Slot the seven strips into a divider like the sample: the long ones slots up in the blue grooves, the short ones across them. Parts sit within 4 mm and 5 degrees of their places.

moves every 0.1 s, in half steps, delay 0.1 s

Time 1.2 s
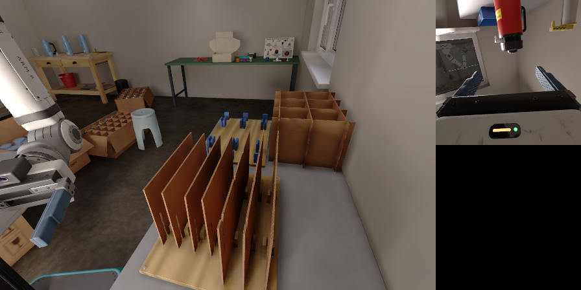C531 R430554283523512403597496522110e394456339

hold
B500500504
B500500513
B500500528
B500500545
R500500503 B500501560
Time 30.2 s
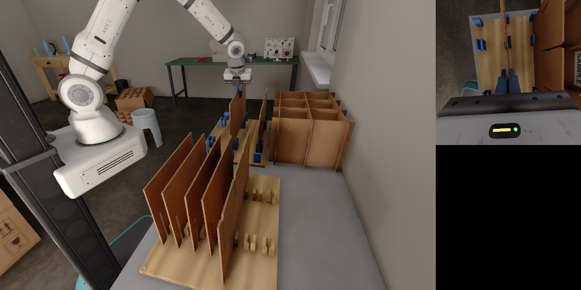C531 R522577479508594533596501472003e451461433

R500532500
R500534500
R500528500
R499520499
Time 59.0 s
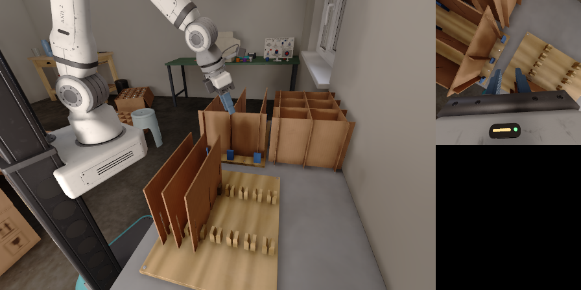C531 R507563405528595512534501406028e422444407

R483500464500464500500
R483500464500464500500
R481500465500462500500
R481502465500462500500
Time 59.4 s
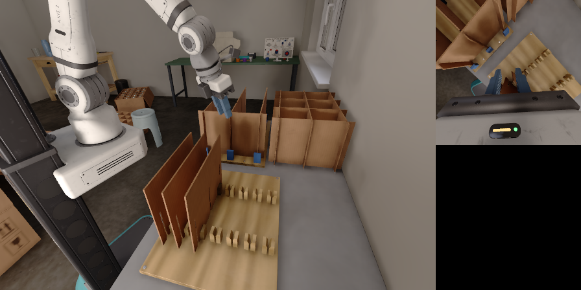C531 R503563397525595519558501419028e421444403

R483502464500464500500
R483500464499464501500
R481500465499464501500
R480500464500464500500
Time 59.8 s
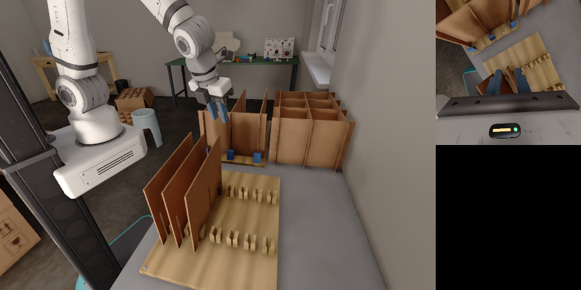C531 R499563390518595526579502438028e423445399

R481502460500466500500
R480506456500466500500
R478514444500470500500
R475524430500478500500
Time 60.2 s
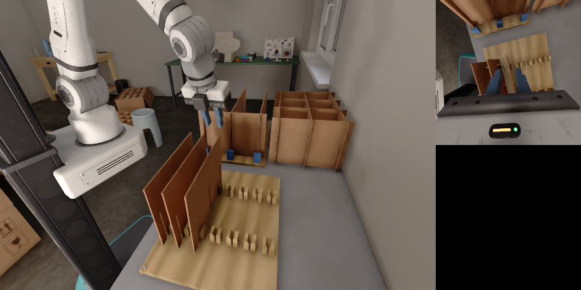C531 R494564381511595530592502462028e425446395

R479530440500488500500
R488530464497494500500
R495520486497498500500
hold
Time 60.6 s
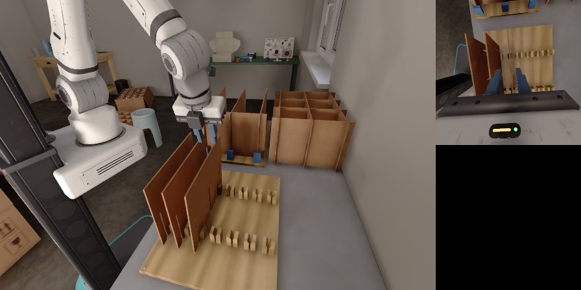C531 R490570369508595531596501472028e429449388

hold
hold
R501502501
R503508500
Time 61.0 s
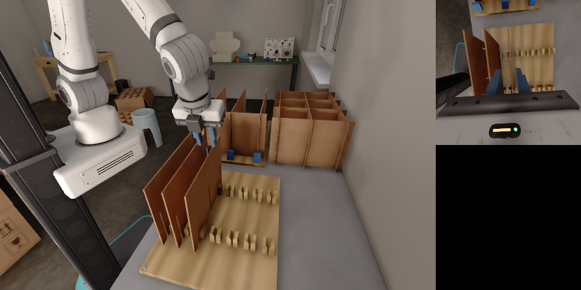C531 R490571369508595531596501472028e429450387

R503518500
R503534500
R501546501
R501550501
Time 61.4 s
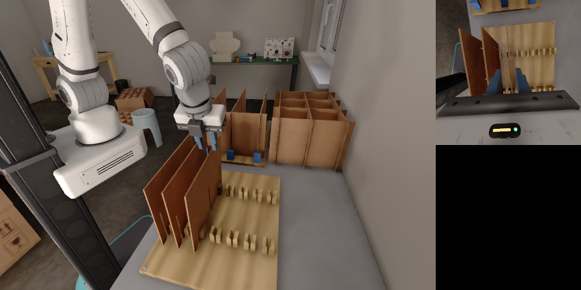C531 R490575369508595531596501472028e432451386

R500550500
R499538499
R500522500
R499510501
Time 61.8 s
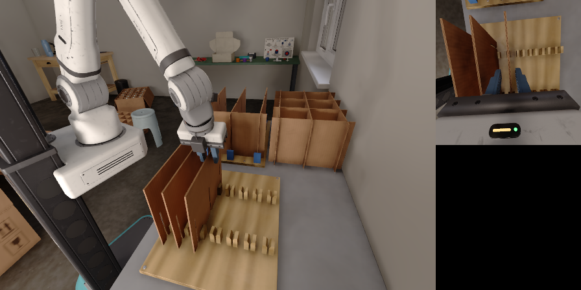C531 R490585369508595531596501472028e438455382

hold
hold
hold
R501498499500500500472
hold
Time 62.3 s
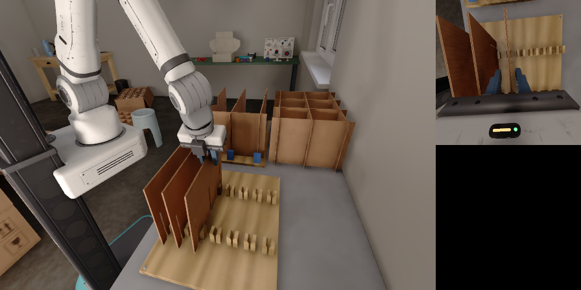C531 R490586369508595531596501472028e439456381

R500500500
hold
hold
hold
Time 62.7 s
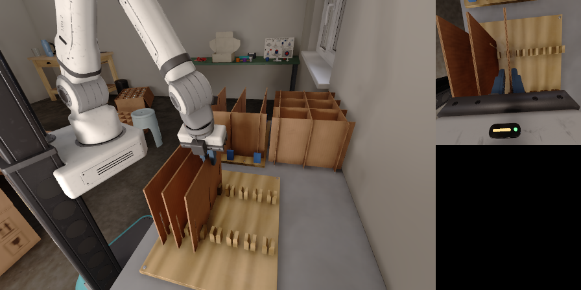C531 R490586369508595531596501472008e439456381

hold
hold
R500492500
R501478501
R500456503
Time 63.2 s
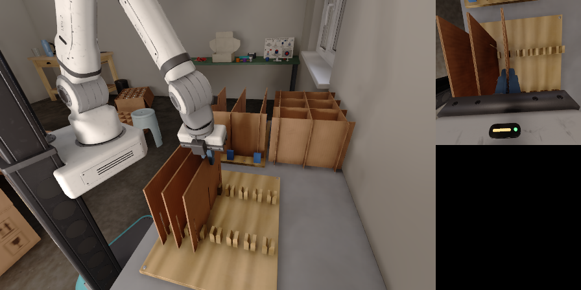C531 R490586369508595531596501472003e438456382

R499430501
R500410500
R499398501
R500394503
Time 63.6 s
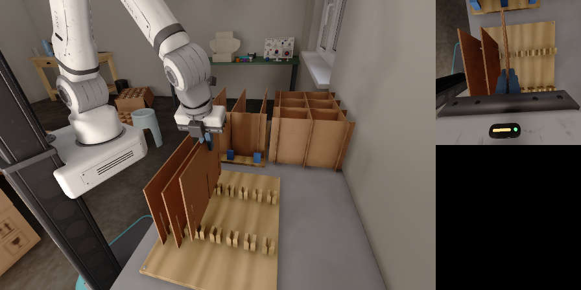C531 R490572369508595531596501472003e430450387

R500394503
R503396509
R505396517
R509400533
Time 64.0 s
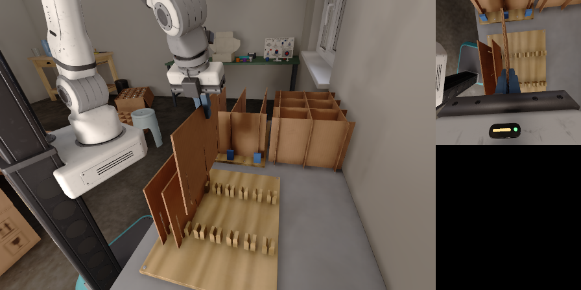C531 R490548370508595531596501472003e418444395

R513408548
R521430566503504500500
R527460584503514500500
R531484586500524500500
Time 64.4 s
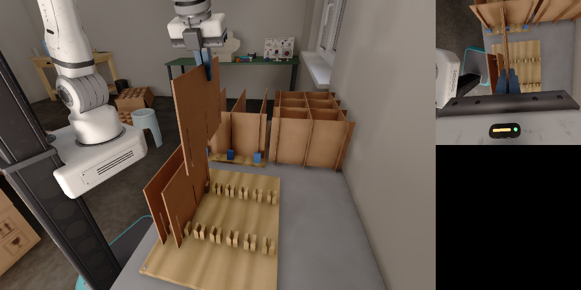C531 R493529380508595531596501471003e411442402

R530494576500530500500
R526498563501534499500
R525500556501538499500
R525500553501538499500
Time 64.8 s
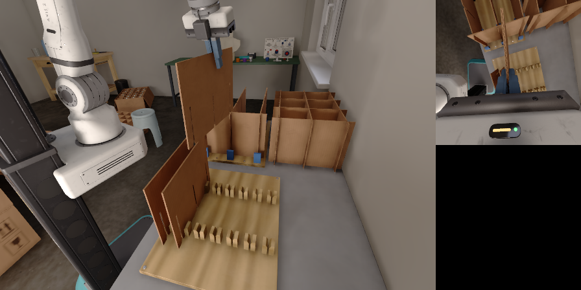C531 R500527397514595528587502451003e407441406

R524500552500536500500
R525500550500536500500
R524500552501536499500
R524498552501536499500
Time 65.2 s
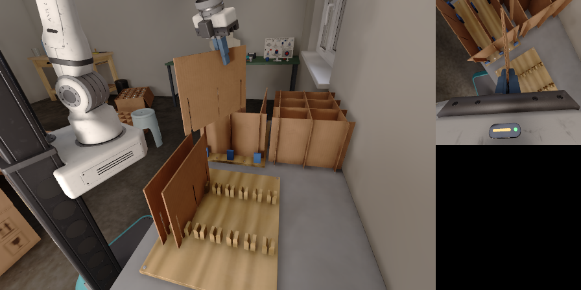C531 R506527408521595522570501429003e406441409

R523498550500536500500
R524498552500538500500
R524500552500538500500
R523500550500536500500
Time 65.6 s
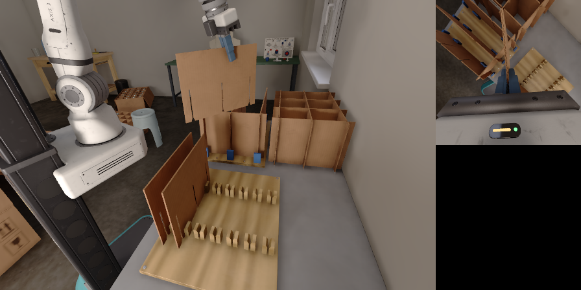C531 R511527419527595515548500412003e407441411

R523500550501536499500
R521500552501536499500
R521500552500536500500
R524500552501538501500
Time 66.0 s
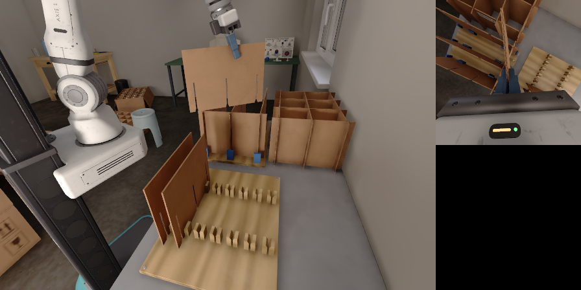C531 R516527431530595507522500402003e410442413

R523500550501538501500
R521500552500536500500
R522500556501536499500
R525504564501534499500
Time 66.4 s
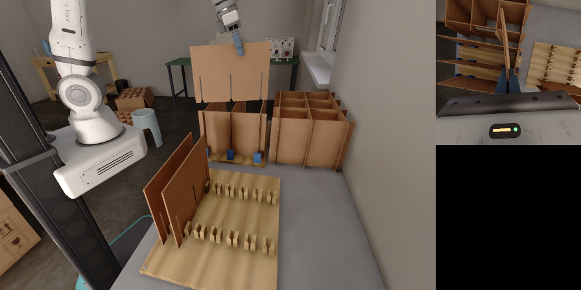C531 R521527442530595497494499400003e418443418

R527508576500528500500
R523510571500518500500
R514512550501508501500
R506508524
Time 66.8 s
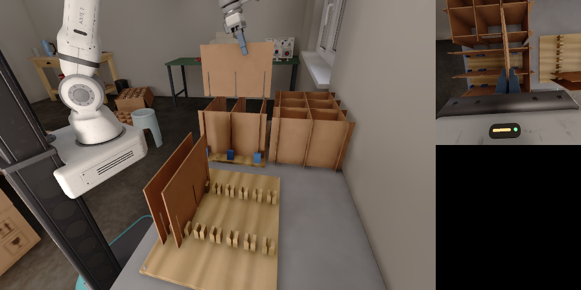C531 R527529457530595491473499404003e427447426

R503504509
hold
hold
hold
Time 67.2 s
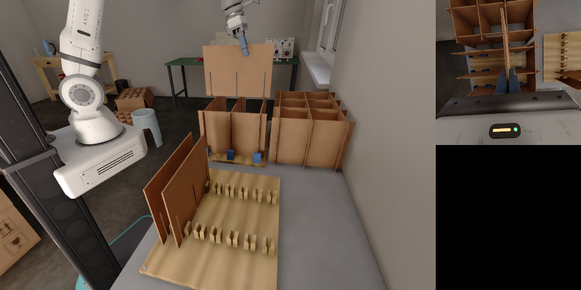C531 R528530460529595491472499404003e429448428

hold
R497510500
R497520500
R497528500499502499500
R500532500
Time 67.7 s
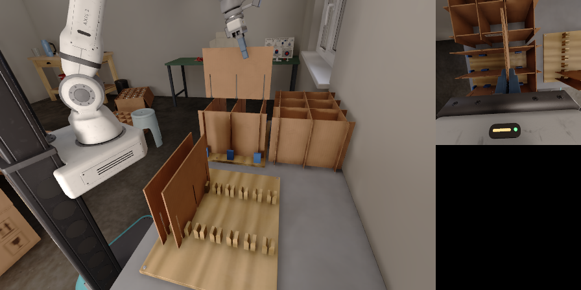C531 R527533460529595491472499404003e429448428

R500532500500500500500
R500530500
R499534499
R499544499
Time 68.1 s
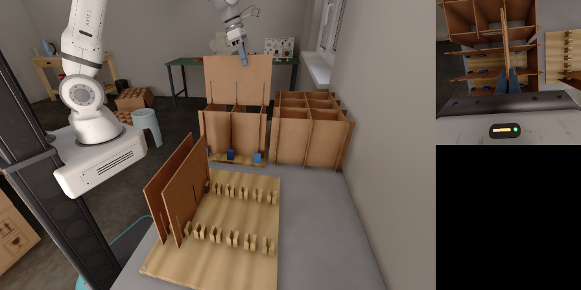C531 R527540460530595491472499404003e431449429

R500558500
R500570500
R500574500
R500568500
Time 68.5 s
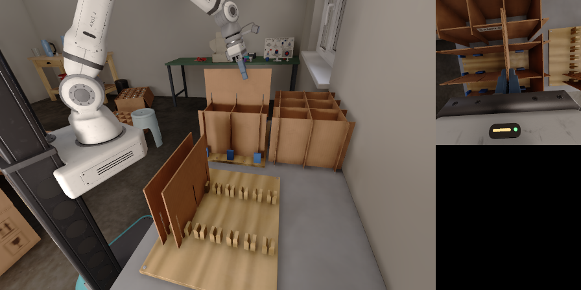C531 R527554460529595490472499404003e435451431

R500554500
R499544499
R500542500
R500548500
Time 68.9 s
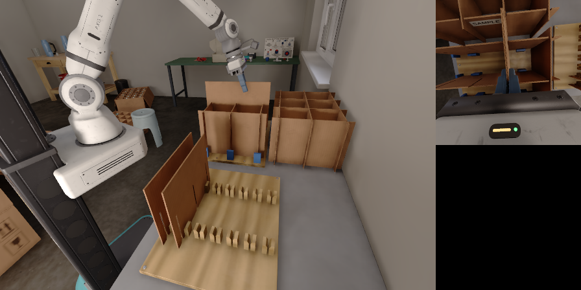C531 R527565460530595491472499404003e440455433

R500560500
R500568500
R500566500
R499558499
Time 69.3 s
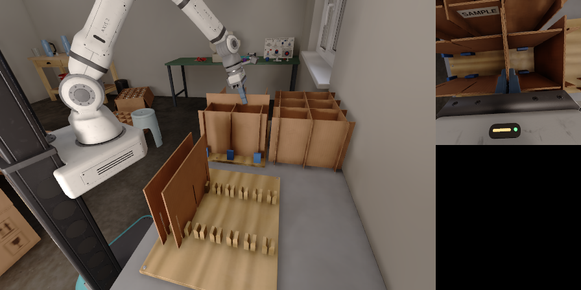C531 R527579460529595490472499404003e446459436

R497540500
R500524500
R500510500
hold
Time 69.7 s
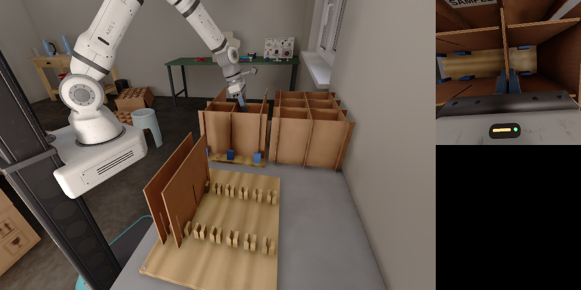C531 R527587460529595491472499404003e451463438

R500504500
hold
R500500500
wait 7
R500500500500500500525
hold
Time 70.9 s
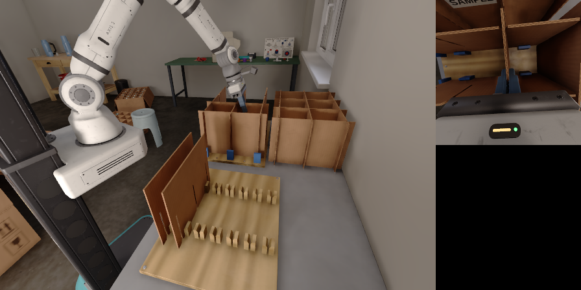C531 R527587460530595490472499404003e451463438

hold
hold
hold
hold
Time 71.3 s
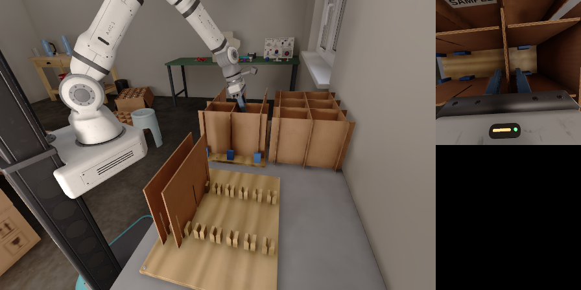C531 R527587460530595490472499404028e451463438

hold
R499490499
R499476499
R499450496
R499422496
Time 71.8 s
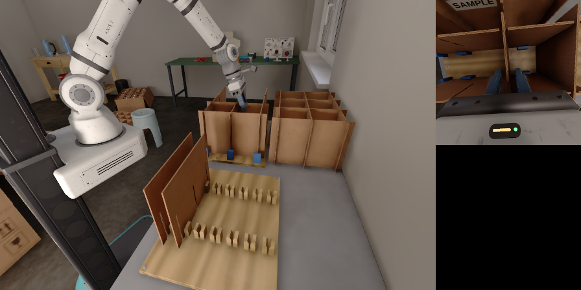C531 R527583460530595490472499404028e450462438

R492412477
R485420449
R474444426500490500500
R467472416500478500500
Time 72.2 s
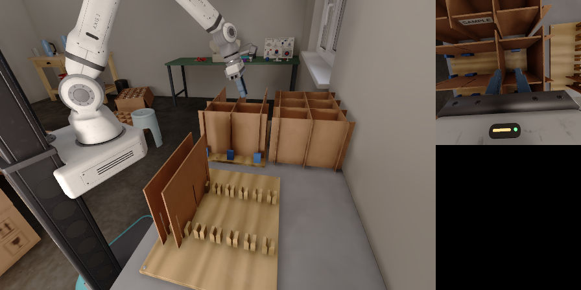C531 R524566452530595491473500404028e440454431

R464490421500470500500
R468498434500466500500
R469500444499464499500
R469500450499464499500
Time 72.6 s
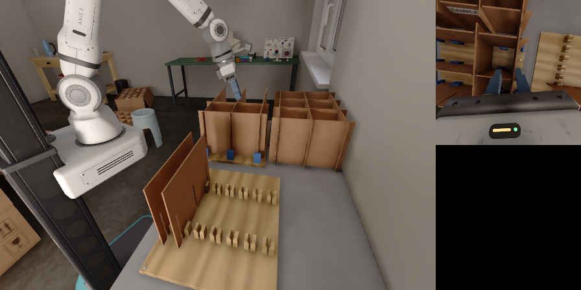C531 R517563437531595499496500400028e430448421

R469498450499462501500
R469500450499462501500
R469500450500462500500
R469500450500462500500
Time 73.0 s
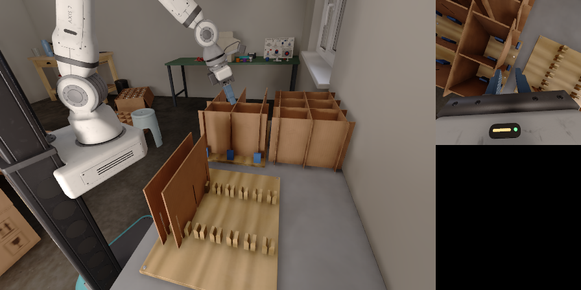C531 R509563426530595508524501403028e424445415

R469500450497462500500
R469500450497462500500
R466500449500462500500
R468500448500462500500
